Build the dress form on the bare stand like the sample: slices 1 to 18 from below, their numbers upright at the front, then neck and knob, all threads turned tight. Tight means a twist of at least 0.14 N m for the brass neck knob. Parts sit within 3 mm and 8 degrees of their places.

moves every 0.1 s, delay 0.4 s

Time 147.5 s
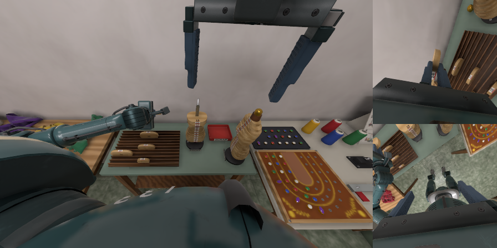C546 R514524296500600500595500469110e583483267 L463592366498553585501585447013e395574301 E518546

L551486500515500501500
L549495502512500500500
L545499503510500500500e541505507
L540502503508501500500e536502505
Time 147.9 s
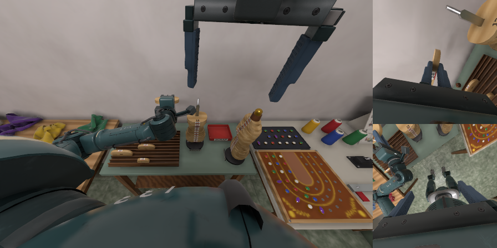C546 R514523296500600500595500469110e583483267 L486575364498522597501598478013e419584310 E518546

L535502502506501500500e530501503
L523504501504501500500
L511504501
hold
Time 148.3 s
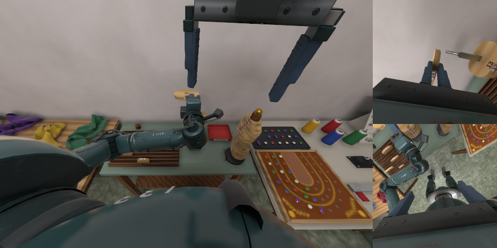C546 R514523296500600500595500469110e583483267 L507573365497505600500600495013e438587313 E518546

L500501500
hold
hold
hold
